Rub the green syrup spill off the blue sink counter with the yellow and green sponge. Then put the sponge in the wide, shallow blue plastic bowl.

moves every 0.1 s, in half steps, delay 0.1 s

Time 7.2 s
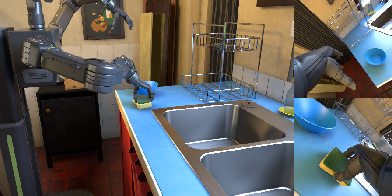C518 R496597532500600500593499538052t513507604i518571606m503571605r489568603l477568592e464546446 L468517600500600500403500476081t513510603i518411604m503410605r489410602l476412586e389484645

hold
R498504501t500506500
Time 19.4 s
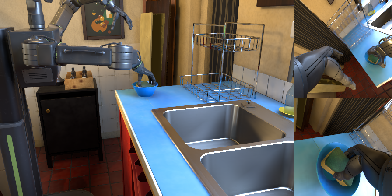C518 R499592576500600500582500557049t514508605i517569605m503570606r489566602l477566591e476538487 L467517601500600500403500476081t513510603i518411604m503410605r489410602l476412586e388484645

Rt499499500i500504500m500504499r500506501l500504500
Rt499492500i500510500m500509500r500513500l500512499
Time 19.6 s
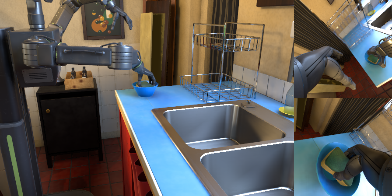C518 R499592576500600500582500557050t514508605i517570606m503570606r489567602l477567591e476538487 L468517601500600500403500476081t513510603i518411604m503410605r489410602l476412586e388484645

Rt499490500i500511500m500510500r500514500l500513498
Rt499491500i500509500m500508500r500511499l500510498
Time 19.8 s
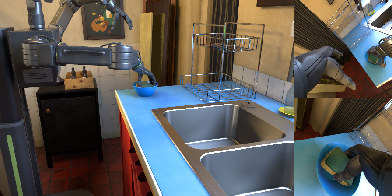C518 R499592576500600500582500557061t513503605i517576606m503576606r489575603l477575591e476538487 L467517601500600500403500476081t513510603i518411604m503410605r489410602l476412586e388484645

Ri500504500r500505499l500505498
Rt500499500m500501500
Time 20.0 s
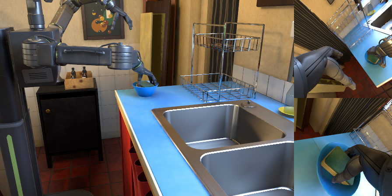C518 R499592576500600500582500557072t512497605i518582606m503581606r489582602l477581589e476538487 L468517601500600500403500476081t513510603i518411604m503410605r489410602l476412586e388484645

Ri500499500r500499500
R499490498
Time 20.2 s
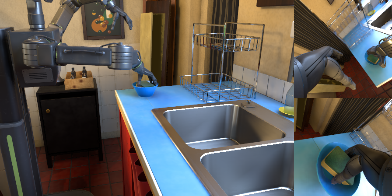C518 R499592576500600500582500557073t512496605i518582606m503582605r489582602l477581589e476538487 L468517601500600500403500476081t513510603i518411604m503410605r489410602l476412586e388484645

R499478498
R499456498e501474496
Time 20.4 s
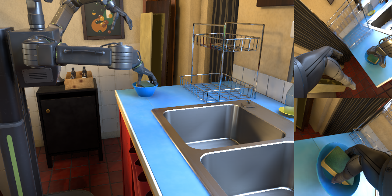C518 R499591576500600500582500557072t513497605i518581606m503581606r489581602l477581589e476537487 L468517601500600500403500476081t513510603i518411604m503410605r489410602l476412586e388484645

R499434498e503462497
R488412489e500452490
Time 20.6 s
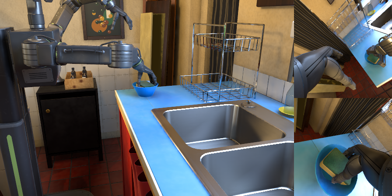C518 R499588576500600500582500557072t513497605i518581606m503581606r489581602l477581589e476536486 L468517601500600500403500476081t513510603i518411604m503410605r489410602l476412586e388484645

R473398477e497430477
R451396457e490400456
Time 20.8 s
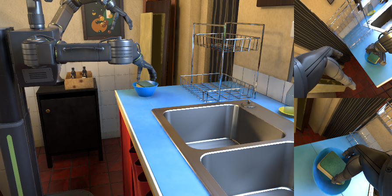C518 R498580575500600500582500557072t513497605i518581606m503581606r489581602l477581589e476532486 L468517601500600500403500476081t513510603i518411604m503410605r489410602l476412586e388484645

R430410438e483394442
R419426427e474394434
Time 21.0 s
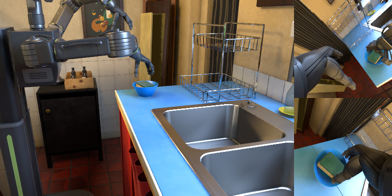C518 R494572572500600500582500557072t513497605i518581606m503581606r489581602l477581589e476525483 L468517601500600500403500476081t513510603i518411604m503410605r489410602l476412586e388484645

R417442425e470410435
R427456433e468420445
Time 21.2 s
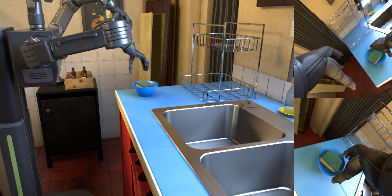C518 R488566566501600500582499557072t513497605i518581606m503581606r489581602l477581589e474516478 L467517601500600500403500476081t513510603i518411604m503410605r489410602l476412586e388484645

R443468447e473442459
R461478466e482462473
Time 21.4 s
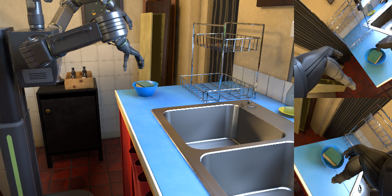C518 R482562560501600501582499557072t513497605i518581606m503581606r489581602l477581589e472510473 L467517600500600500403500476081t513510603i518411604m503410605r489410602l476412586e388484645

R478488480
hold
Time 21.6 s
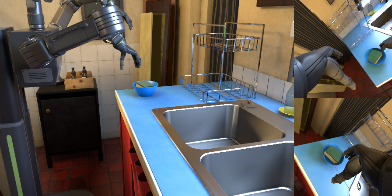C518 R479561558500600500582499557072t513497605i518581606m503581606r489581602l477581589e470506470 L467517600500600500403500476081t513510603i518411604m503410605r489410602l476412586e388484645

hold
hold
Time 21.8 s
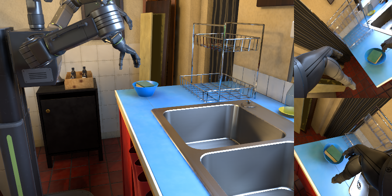C518 R479561557500600500582500557072t513497605i518581606m503581606r489581602l477581589e469505469 L468517600500600500403500476081t513510603i518411604m503410605r489410602l476412586e388484645

hold
hold
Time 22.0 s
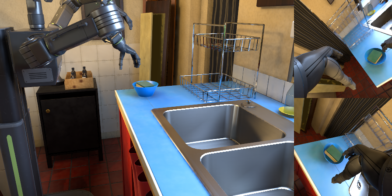C518 R479561557500600500582500557072t513497605i518581606m503581606r489581602l477581589e469505469 L468517600500600500403500476081t513510603i518411604m503410605r489410602l476412586e388484645

hold
hold
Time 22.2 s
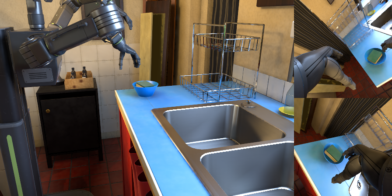C518 R479560557500600500582500557072t513497605i518581606m503581606r489581602l477581589e469505469 L468517600500600500403500476081t513510603i518411604m503410605r489410602l476412586e388484645

hold
hold
